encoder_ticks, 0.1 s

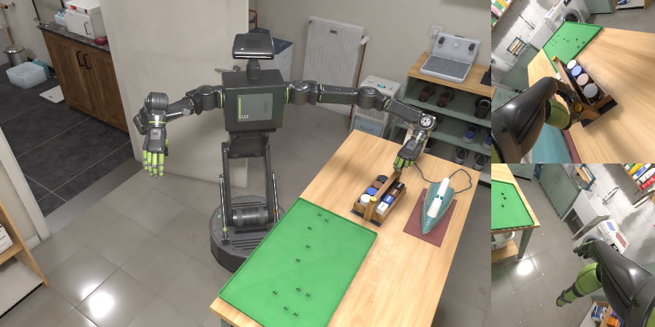R joints 87 57 -42 89 63 -104 27, 521 -395 351, 0 0 -100, 99 -16 0, 96, tips 15 -12 123, 21 106 124, 4 106 125, -13 107 122, -28 104 102. L joints 82 81 -82 46 128 -87 -90, 400 619 128, 3 -2 -100, -60 80 -3, 18, tips 14 -31 124, 24 -65 126, 6 -63 125, -10 -43 56, -22 -42 51. Torso joints 436. Base. Camera 1633 -233 1256, -76 10 -64, 12 99 0
3033,2700,1575,3063,2769,867,2355,96,15,-12,123,21,106,124,4,106,125,-13,107,122,-28,104,102,2979,2964,1118,2568,3501,1056,1030,18,14,-31,124,24,-65,126,6,-63,125,-10,-43,56,-22,-42,51,436,0,0,2048

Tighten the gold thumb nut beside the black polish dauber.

3033,2702,1575,3065,2771,866,2357,96,15,-12,123,21,106,124,4,106,125,-13,107,122,-28,104,102,2993,2888,1127,2435,3469,935,885,3,15,-40,121,23,-56,123,6,-57,123,-10,-44,55,-21,-41,51,436,0,0,2048
